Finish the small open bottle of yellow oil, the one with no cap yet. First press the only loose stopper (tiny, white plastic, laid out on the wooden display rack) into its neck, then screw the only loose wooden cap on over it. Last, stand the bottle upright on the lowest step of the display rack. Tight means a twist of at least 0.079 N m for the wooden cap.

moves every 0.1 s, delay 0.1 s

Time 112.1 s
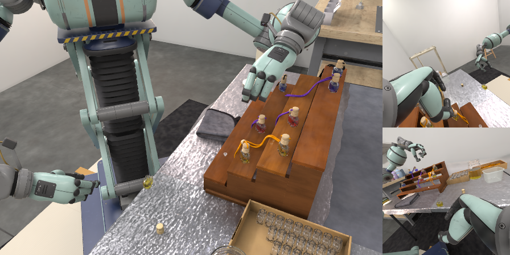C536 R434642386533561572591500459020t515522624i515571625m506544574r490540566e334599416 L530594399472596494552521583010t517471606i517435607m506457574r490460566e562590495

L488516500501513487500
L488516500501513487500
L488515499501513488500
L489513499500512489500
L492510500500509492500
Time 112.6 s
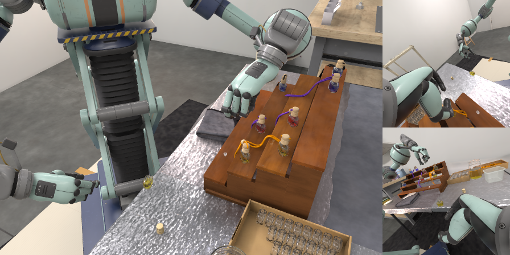C536 R433642386532561572591500459020t515522624i515571625m506544574r490540566e334599416 L525603398494600500574505567010t517471606i517435607m506457574r490460566e561590487

L495506501500505495500
L498502502500502498500
hold
hold
hold
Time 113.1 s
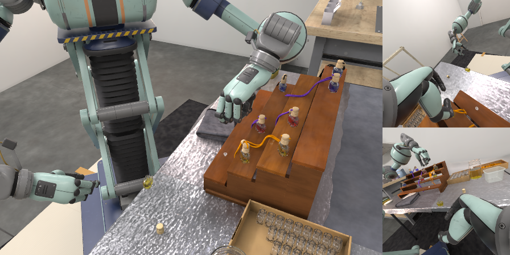C536 R433642386532561572591500459020t515522624i515571625m506544574r490540566e334599416 L523606398500600500579500562010t517471606i517435607m506457574r490460566e560590484

hold
hold
R499499502
hold
hold
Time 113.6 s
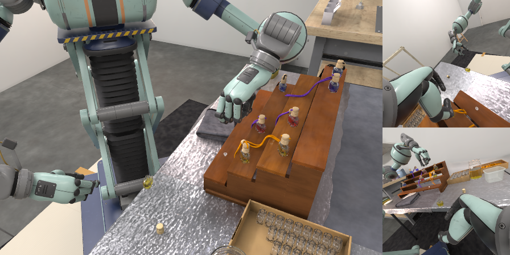C536 R433642386532561572591500459020t515522624i515571625m506544574r490540566e334599416 L523606398500600500578500562010t517471606i517435607m506457574r490460566e560590484

hold
R506499500 L499507504
R514500498 L499516507
R526501495 L499527511
R534502493 L498535514
R539503492 L498540516
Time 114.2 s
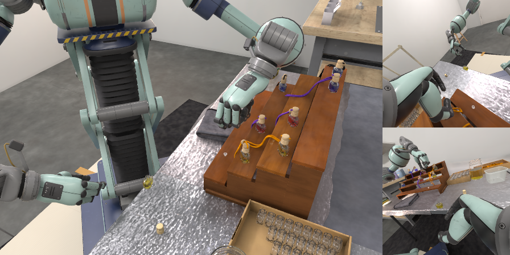C536 R439642385532561572591500459020t515522624i515571625m506544574r490540566e339601414 L523612400500600500578500562010t517471606i517435607m506457574r490460566e560592488

R540503492 L498539516
R539503492 L499531513
R536503493e543501484 L499520509
R529501494 L499510505
R519500496 L500503503
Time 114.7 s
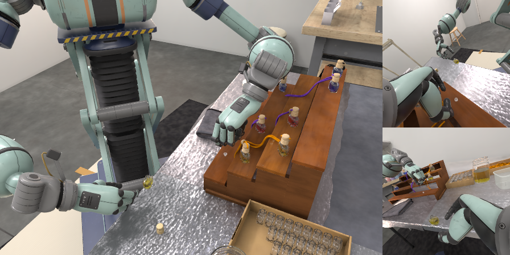C536 R462644380532561573592500460020t515522624i515571625m506544574r490540566e361604406 L522631407500600500578500562010t517471606i517435607m506457574r490460566e558597499

R509500499
hold
hold
hold
hold
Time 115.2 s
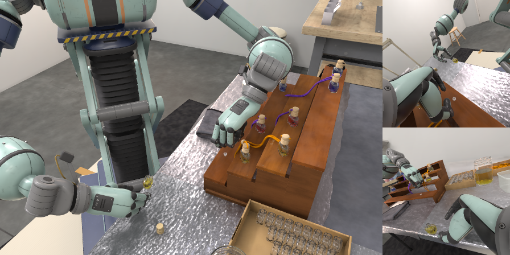C536 R466644379532562572591500459020t515522624i515571625m506544574r490540566e363604405 L522631407500600500578500562010t517471606i517435607m506457574r490460566e558596500

hold
R500500505 L499502501
R502502509500499500500 L499506501
R504505514500498500500 L498511502
R506506517500497500500 L497515502
R507506519500497500500 L497516502
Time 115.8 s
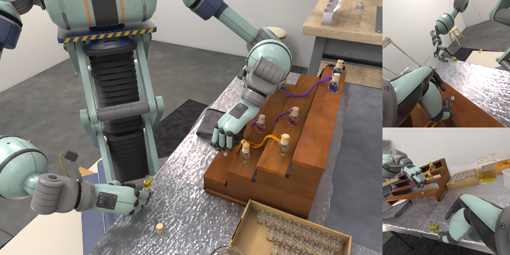C536 R467646383531561573592500461020t515522624i515571625m506544574r490540566e363605406 L522635407500600500578500562010t517471606i517435607m506457574r490460566e557597500

R507505519499497500500 L498514502
R505504516 L499510501
R503503511500499500500 L499508501
R502501506 L500506501
L500506502
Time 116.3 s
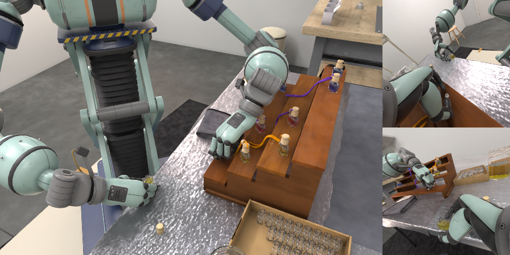C536 R470649391528562574594500465020t515522624i515571625m506544574r490540566e365607408 L521641407500600500578500562010t517471606i517435607m506457574r490460566e555600501

L500504502
R499499501 L500503501
L500502501
Li500500501
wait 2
Rt500504500i500497500 L499498500t500497500i500502501e494506489
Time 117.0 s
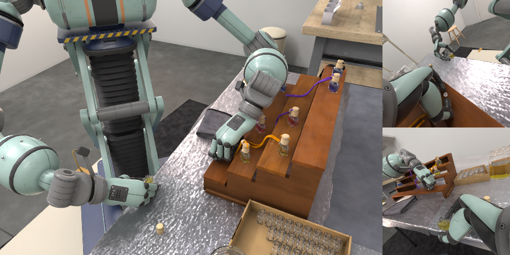C536 R470649391528562574594500465020t515522624i515571625m506544574r490540566e365608408 L521643407500600500579500562010t517471606i518435607m506457574r490460566e555600501

Rt500507500i500493500 L499495500t500495500i500504501
Rt500510500i500490500 L499495500i500505500
Rt500504499i500496499 Lt500497500i500505500
Rt501517495i502483494m500500498r500500498 Li501505500
Rt500501500i500498500m500501500r501500500 Lt500499500i501505500
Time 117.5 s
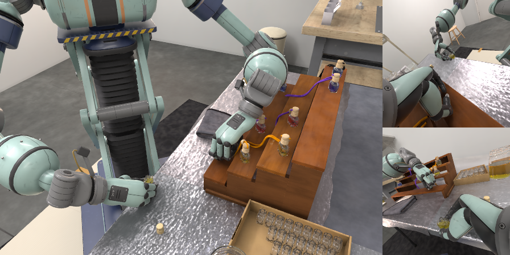C536 R470649391528562574594500465008t515530624i515563625m506543574r490540566e365607408 L521641406500600500578500562003t517466606i518440608m506457574r490460566e554601500

Rt500503500i500497500m500500499r500500501 Lt500498500i501505500
Rt502518494i503482494m500500498r500500499 Lt500497500i500505500
R499497501t504533484i506468483m500500497r500500497 Lt500497500i500505500
R499496501t505536482i507466481m500500497r500500497 L500499501t500500499i500502499
R500494501i507465481m500500497r500500497 L500498501t501497498i501504497m500500497r500500498
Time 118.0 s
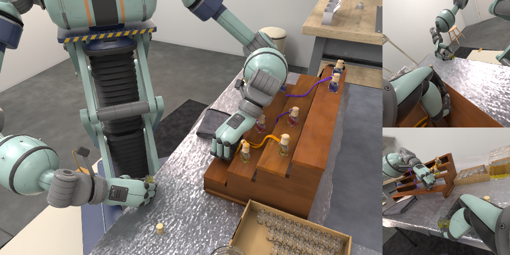C536 R470649391528562574594500465004t515533623i516561625m506544572r490540564e365607408 L521641406500600500578500562000t517465607i519445609m506457574r490460566e554601500

R500492501m500500497r500500497 L500497501i501504497r500500497
R500489501t504533484i506467482m500500497 L499494501m500500497
R499487502t504530486i506469484m500500497r500500497 L499492501m500500497r500500497
R499487502t504527489i505472487m500500497r500501497 L500490502m500500497r500500497
R500488501t504524490i505475489m500500497 L500488502m500500497
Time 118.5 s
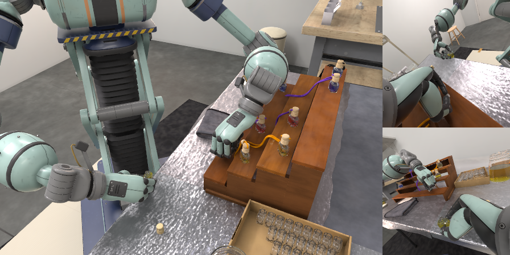C536 R470644391528562574594500465004t515534623i516561625m506544567r490540560e363606407 L521639406500600500579500562000t518465606i519446608m506456571r490460563e555600500

R500489501t503522491i504477490m500500497r500501498 L500488501
R499491501t503521492i504478491r500501498 L500488501m500499498r500499498
R499493501t503520493i504479492m500501498 L500490501
R500495501i502478491r500501499 L499493502
R500497501t503521492 L500496502
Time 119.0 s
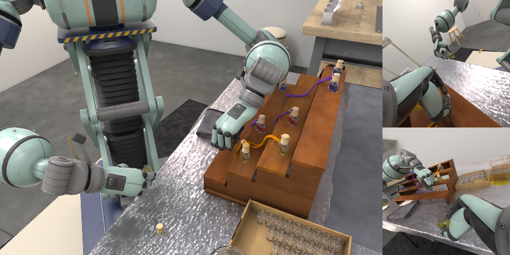C536 R470640391528562574594500465004t515533623i516561625m506544563r490542556e362605406 L521633406500600500579500562000t518465606i519446608m506456567r490459559e556598499

L500498501
hold
Rt506523491i499477489
Rt507523491i499476489
Rt508523491
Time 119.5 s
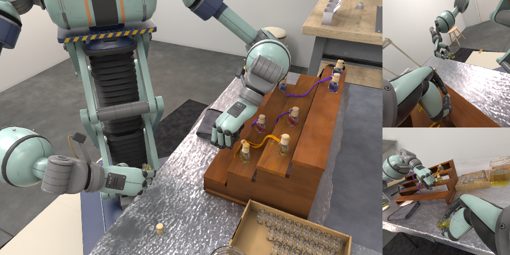C536 R470639391528562574594500465004t513533623i520560625m506545563r490543556e362605406 L521633406500600500578500562000t518465606i519446608m506455567r490459559e557598499

hold
hold
Ri503478491
hold
hold
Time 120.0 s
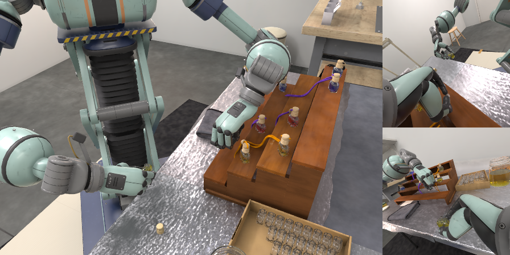C536 R470639391528562574594500465005t518532624i518560625m506545563r490543556e362605406 L521633406500600500578500562000t518465606i519446608m506455567r490459559e557598499

Rt502523491i499477489
hold
hold
Rt505523491i498476489
Rt506524490i498475488
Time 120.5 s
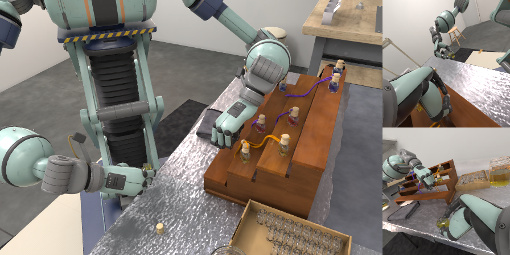C536 R470639391528562574594500465004t516533623i522560625m506545563r490543556e362605406 L521633406500600500578500562000t518465606i519446608m506455567r490459559e557598499

hold
Rt506524490i501476489
hold
hold
Ri499475488
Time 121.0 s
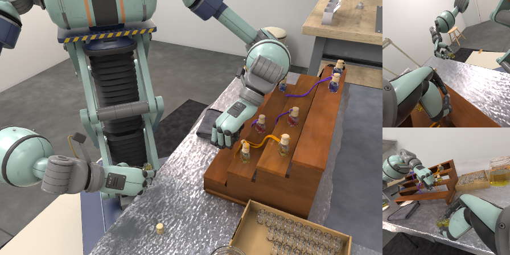C536 R470639391528562574594500465005t518533624i522560625m506545563r490543556e362605406 L521633406500600500578500562000t518465606i519446608m506455567r490459559e557598499

hold
hold
Ri505478490
Rt497525490i505476489
hold
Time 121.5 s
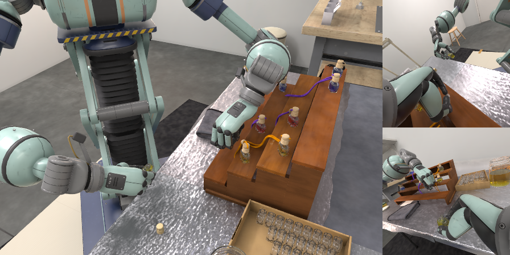C536 R470639391528562574594500465004t522533623i516560625m507545563r490543556e362605406 L521633406500600500578500562000t518465606i519446608m506455567r490459559e557598499

hold
hold
hold
hold
hold
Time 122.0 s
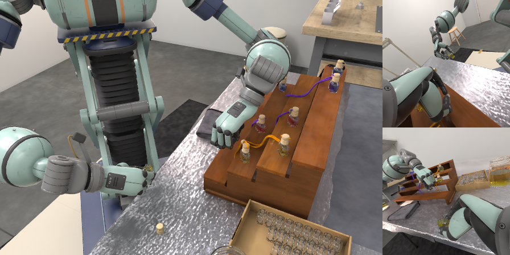C536 R470639391528562574594500465005t519533624i516560625m507545563r490543556e362605406 L521633406500600500578500562000t518465606i519446608m506455567r490459559e557598499

hold
Rt501525490i504476490
hold
hold
Rt503523491
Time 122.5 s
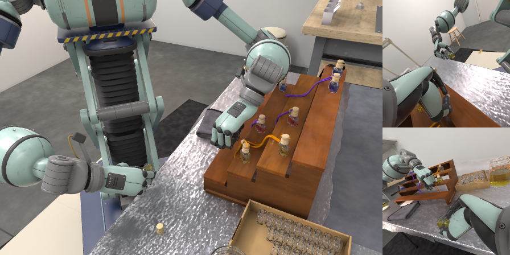C536 R470639391528562574594500465004t516533623i521560625m506545563r490543556e362605406 L521633406500600500578500562000t518465606i519446608m506455567r490459559e557598499

hold
Rt508521492i497478490
Rt509521492
Rt510521493i499479491
Rt505521493i503481493
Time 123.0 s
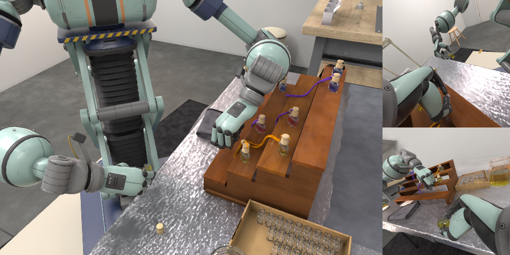C536 R470639391528562574594500465005t520533624i516560625m507545563r490543556e362605406 L521633406500600500578500562000t518465606i519446608m506455567r490459559e557598499

hold
Rt498519493
Rt498516494i503483494
Rt497514495i502484494
Ri502485495
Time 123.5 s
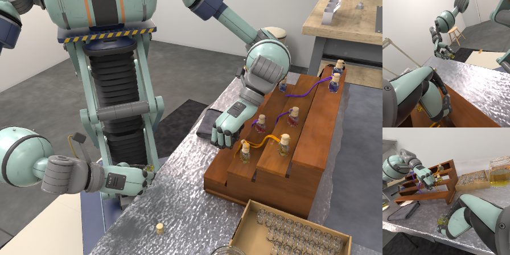C536 R470639391528562574594500465004t524534624i515561625m507545563r490543556e362605406 L521633406500600500578500562000t518465606i519446608m506455567r490459559e557598499

Rt497514496
Ri503484494
hold
hold
Ri502485495
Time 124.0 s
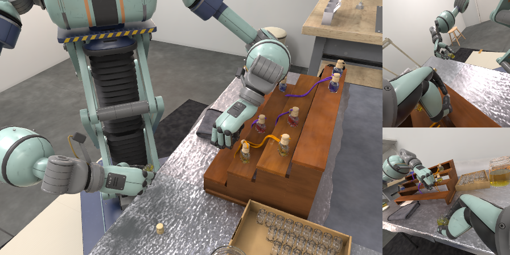C536 R470639391528562574594500465005t522533624i516560625m507545563r490543556e362605406 L521633406500600500578500562000t518465606i519446608m506455567r490459559e557598499

hold
hold
Rt498514495i502486495
Rt498513495
Rt498513496i502487496
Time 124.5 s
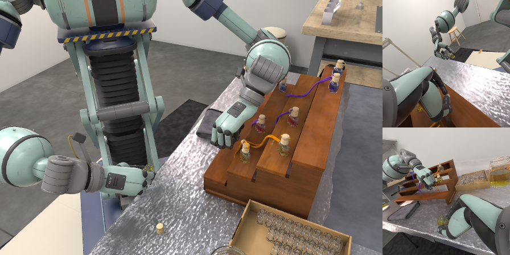C536 R470639391528562574594500465005t521533624i515561625m507545563r490543556e362605406 L521633406500600500578500562000t518465606i519446608m506455567r490459559e557598499

Rt499514495i502486495
Rt500517494i503483493
Ri503482493
Rt500518494i503482493
Rt500521492i504479492
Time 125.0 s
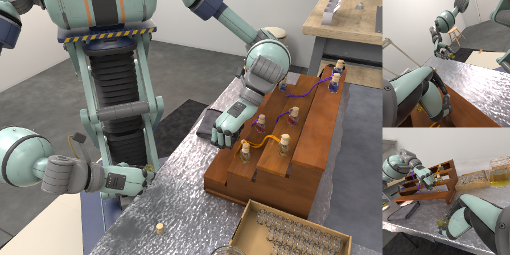C536 R470639391528562574594500465005t521533624i516561625m507545563r490543556e362605406 L521633406500600500578500562000t518465606i519446608m506455567r490459559e557598499

Rt500522491
hold
Rt500521492i503478491
hold
Rt500519493i501478491
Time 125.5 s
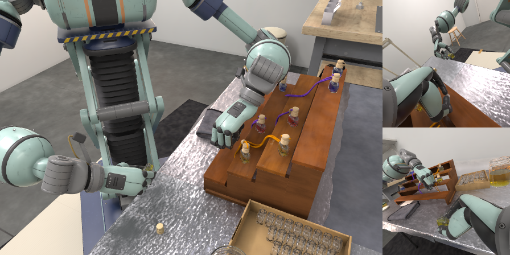C536 R470639391528562574594500465004t521534624i520561626m506545563r490543556e362605406 L521633406500600500578500562000t518465606i519446608m506455567r490459559e557598499

Rt497519493
Rt498518494i497480492
hold
Rt501517494i501481493
Rt502517495i502482494
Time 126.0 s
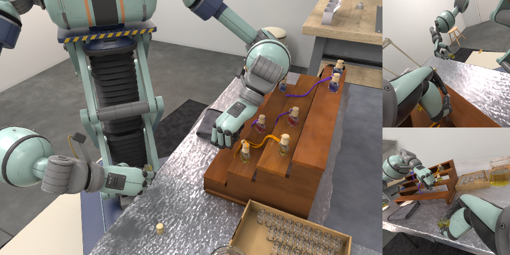C536 R470639391528562574594500465005t515533624i516561625m506545563r490543556e362605406 L521633406500600500578500562000t518465606i519446608m506455567r490459559e557598499

R500499501500501500500t501516495 L498499500
R501498500500504500500i502483494 L494499498500498500500
R502499498500508500500t501514496i502485495 L487499494500495500500
R503500497500513500500t501512496i502487495 L479499489500493500500
R504500496499516500500t501511497i502488496e494501502 L475499486500492500500
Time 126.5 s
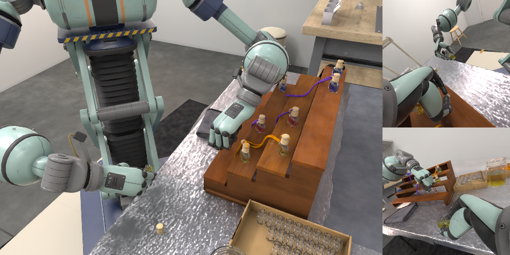C536 R471639390534561571590500457005t515533624i515561626m507545563r490543556e360605408 L517633404500600500575500566000t518465606i519446608m506455567r490459559e554601495

R505499495499518500500t501510497i502489497 L473499486500491500500
R506498495500518500500t501512496i502488496 L473499485499491500500
R506499496500518500500t501514496i502486496 L473499485499491500500
R506500496500518500500t501513496 L473499485500491500500
R505499496500518500500 L473500486500491500500
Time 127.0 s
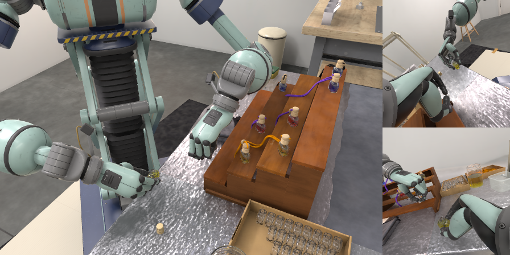C536 R475639386555562556572500430005t515533624i515561626m507545563r490543556e354606410 L503633395500600500564500577000t518465606i519446608m506455567r490459559e546607485

R505501497500517500500 L473500486499492500500
R505506498500514500500t502511497i502488496 L473499485499493500500
R504513499500509500500t502510497i502489496 L473499485500494500500
R502518500499505500500t502509498i502490497 L473499485
R500518501t501509497 L475501486
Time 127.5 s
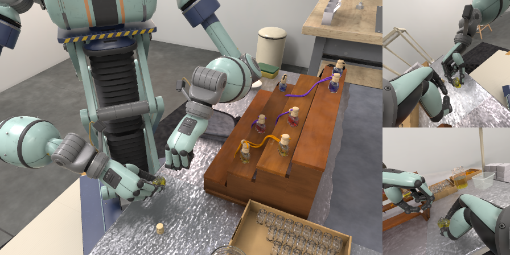C536 R478643383567561542553500415006t515532624i516561626m507545563r490543556e355613418 L488633386500600500553500585000t518465606i519446608m506455567r490459559e536612474

R499514502t501512496i502487496 L479504489
R500508502t501513496 L486509493
R500504502t501514496i502486495 L493515497
R500502502t501515496i502485495 L498517500
L499513502
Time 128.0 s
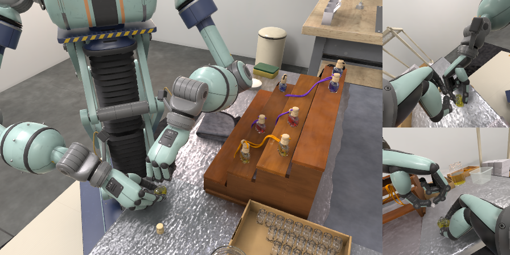C536 R478649383568562541552500414006t515533624i516561626m507545563r490543556e356614419 L481637381500600500553500585000t518465606i519446608m506455567r490459559e531613471

Rt501516495i502485495 L499508501
Rt501515495 L500503501
Rt501513496i502486496
Ri502487496
Rt501512496
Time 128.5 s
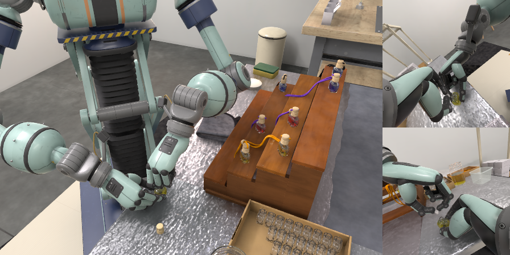C536 R478649383568562540552499414005t515533624i516561626m507545563r490543556e356614419 L480641382500600500553500585000t518465606i519446608m506455567r490459559e530615472

Rt501511497i502489496
Rt501510497i501490497
Rt501509497 L500500500
Rt500512496i501488496
Rt501513496i502487496
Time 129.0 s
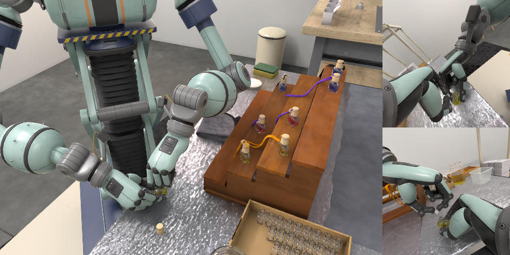C536 R478649383568562540552499414006t516532624i516561626m507545563r490543556e356614419 L480641381500600500553500585000t518465606i519446608m506455567r490459559e530615472

Rt501515496i502485495
Rt501517495i502484494
hold
Rt501516495
Rt501515495i503485495
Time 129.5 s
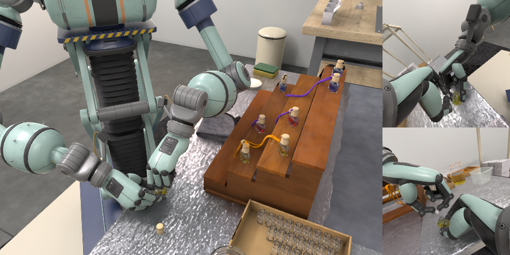C536 R478649383568562540552499414005t515533624i515561625m507545563r490543556e356614419 L480641381500600500553500585000t518465606i519446608m506455567r490459559e530615472

hold
L499499501
Rt501514496i502486496 L496501501
L494503501
Ri501486495 L496504502
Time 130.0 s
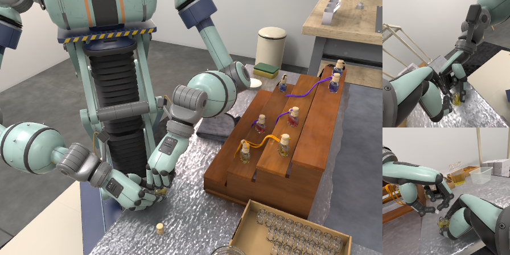C536 R478649383568562540552499414005t516533624i517561626m507545563r490543556e356614419 L480641381500600500553500585000t518465606i519446608m506455567r490459559e530615472

Rt500512496i501487495 L498504502
Rt500510497i501489496 L500504501
Ri501490497 L500503501
Rt501513496i502488496 L499502501
Rt501515495i502485495 L499502501
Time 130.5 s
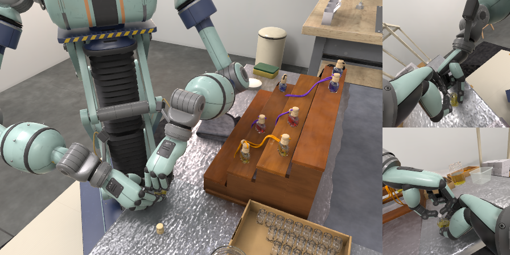C536 R478649383568562540552499414006t515532624i516561625m507545563r490543556e356614419 L479644381500600500553500585000t518465606i519446608m506455567r490459559e529616473

L500502501
Rt501515495
hold
hold
L500499502
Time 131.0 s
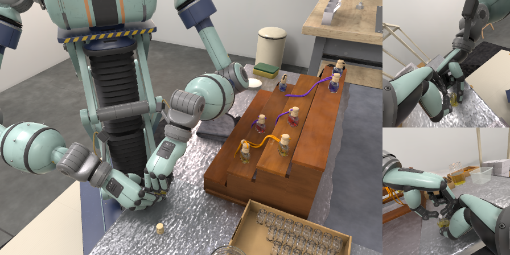C536 R478649383568562540552499414005t516533624i515561625m507545563r490543556e356614419 L479644381500600500553500585000t518465606i519446608m506455567r490459559e529616473

L499496502
L499495502
hold
L500499501
L500501501
